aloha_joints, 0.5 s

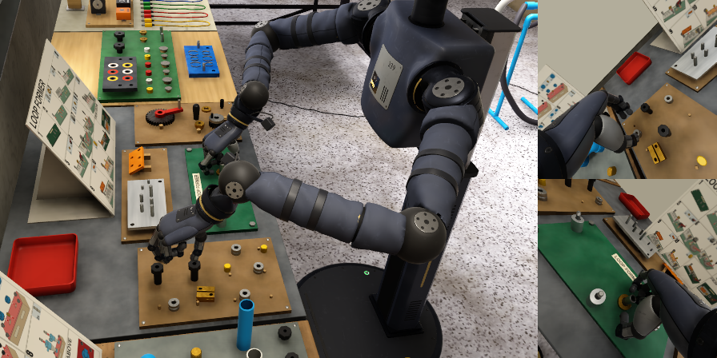R joints 62 38 -86 114 34 -67 65, 491 -65 3, -3 3 -100, 94 33 -2, 25, tips 16 19 107, 17 75 108, 6 44 73, -10 40 64, -21 38 57. L joints 61 56 -56 90 63 -63 19, 630 332 112, 0 0 -100, -98 18 0, 36, tips 15 -21 125, 24 -73 125, 6 -73 125, -10 -40 66, -21 -39 60. Torso joints 709. Base. Camera 685 1109 890, -21 -77 -60, -97 21 8
[1.073, 0.986, -0.985, 1.565, 1.104, -1.104, 0.326, 0.38, 0.015, -0.021, 0.125, 0.024, -0.073, 0.125, 0.006, -0.073, 0.125, -0.010, -0.040, 0.066, -0.021, -0.039, 0.060, 1.090, 0.670, -1.500, 1.998, 0.592, -1.172, 1.128, 0.26, 0.016, 0.019, 0.107, 0.017, 0.075, 0.108, 0.006, 0.044, 0.073, -0.010, 0.040, 0.064, -0.021, 0.038, 0.057, 0.709, 0.000, 0.000, 0.000]

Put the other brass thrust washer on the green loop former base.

[1.073, 0.986, -0.985, 1.566, 1.103, -1.104, 0.327, 0.38, 0.015, -0.021, 0.125, 0.024, -0.073, 0.125, 0.006, -0.073, 0.125, -0.010, -0.040, 0.066, -0.021, -0.039, 0.060, 1.112, 0.675, -1.489, 2.046, 0.571, -1.241, 1.149, 0.26, 0.016, 0.019, 0.107, 0.017, 0.075, 0.107, 0.006, 0.044, 0.074, -0.010, 0.040, 0.066, -0.021, 0.039, 0.059, 0.709, 0.000, 0.000, 0.000]
